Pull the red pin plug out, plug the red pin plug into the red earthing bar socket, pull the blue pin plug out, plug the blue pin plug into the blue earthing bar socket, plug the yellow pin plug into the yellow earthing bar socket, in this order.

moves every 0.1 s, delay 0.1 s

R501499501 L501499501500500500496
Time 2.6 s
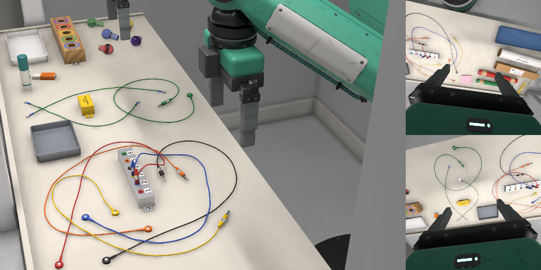C532 R453633575500600500534500406110e497615648 L509616447500600500533500406110e589600417

L499502504500499500500e496498502
Re499499498 L495506509500496500490e495494502
L488514517500492500500e491489505
L480523526500488500488e485485509
R501499500 L475528532500486501500e478489513
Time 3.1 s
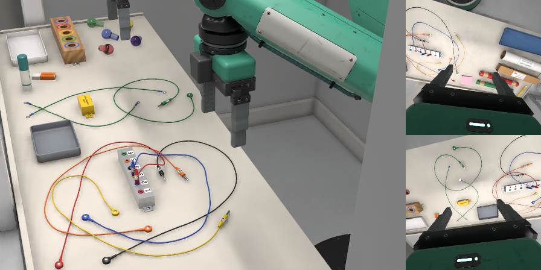C532 R453633575500600500534500406110e497615648 L504623455501600500544500410084e586595419

L474530534500484501489
L474530534500484501500
L474531534500484500488
L473531535500484500500
L473531535500484501489
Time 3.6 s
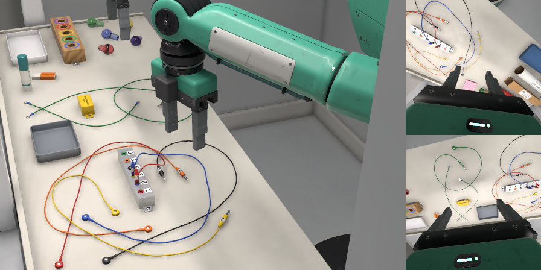C532 R453633575500600500534500406110e496615648 L489640474501600500569499428061e570599430

L474531535500484501500
L474531534500484501489
L474530534500485501500
L474531534500485501492
L476530532500485501500
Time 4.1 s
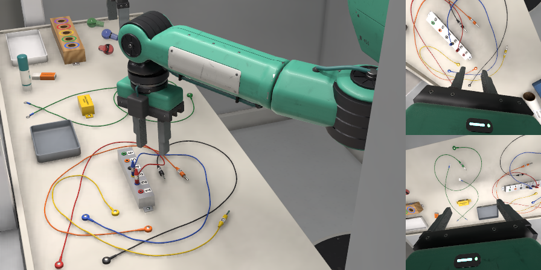C532 R453633575500600500534500406110e496615648 L474658493501600500588500452031e555607446

L480529527500487501500
L487523518500492501500
L494516508500496501500
L499508502
hold
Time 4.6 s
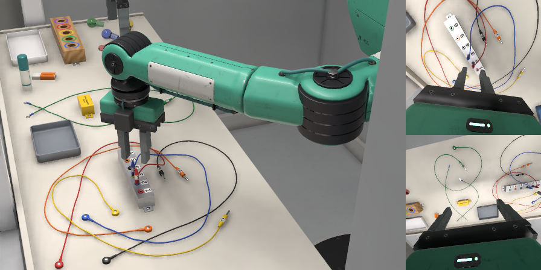C532 R453633575500600500534500406110e496615648 L467670502500600500594500465031e549613456

hold
hold
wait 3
L502498499
hold
hold
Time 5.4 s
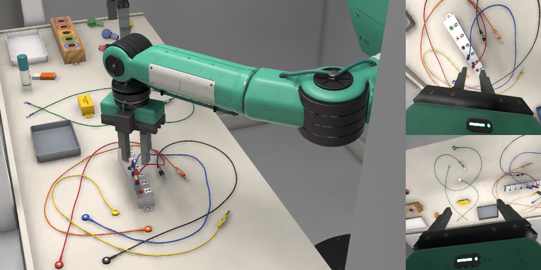C532 R453633575500600500534500406110e496615648 L467670502500600500594500465031e549613456

L502500500500500500494
L501505500
L501511500500500500496
L501518500
L501522499
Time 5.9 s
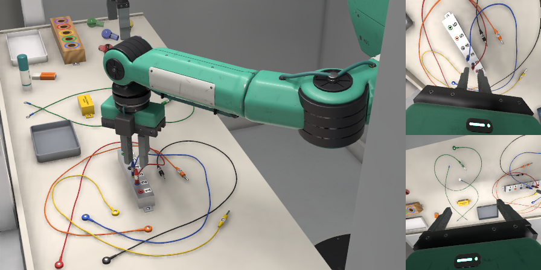C532 R453633575500600500534500406110e496615648 L467672502500600500594500465021e549614456

L501519499
L501514500
L501507500
hold
hold
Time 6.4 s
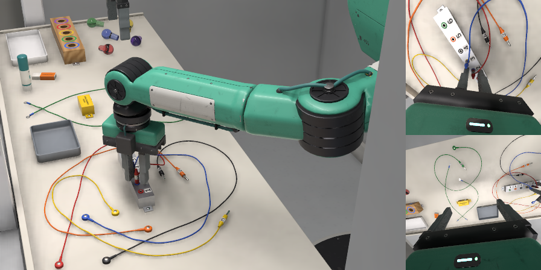C532 R453633575500600500534500406110e496615648 L467681502500600500594500465021e549619457

L502499500500500500478
hold
hold
hold
hold
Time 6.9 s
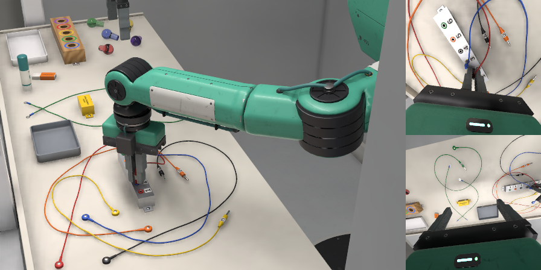C532 R453633575500600500534500406110e496615648 L467681502500600500594500465007e549619457

hold
L502494500
L502488500
L502481500
L502479500
L502487500
hold
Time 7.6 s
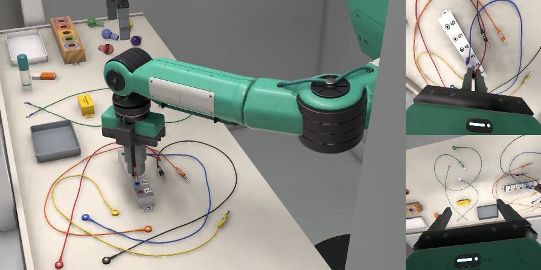C532 R453633575500600500534500406110e497615648 L467675502500600500594500465007e549616456

hold
hold
hold
hold
hold
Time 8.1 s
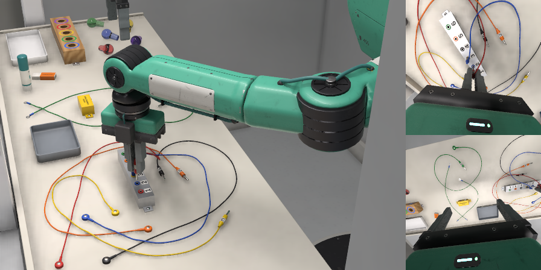C532 R453633575500600500534500406110e497615648 L467675502500600500594500465007e549616456

R501499500 L502499500
hold
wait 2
L503499496
L504500492
L506501487
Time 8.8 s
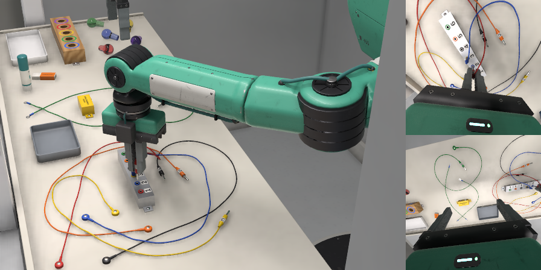C532 R453633575500600500534500406110e497615648 L467675501500600500594500465007e549616456

L507501485
L506501489
L503501495
L502501498
L501501499
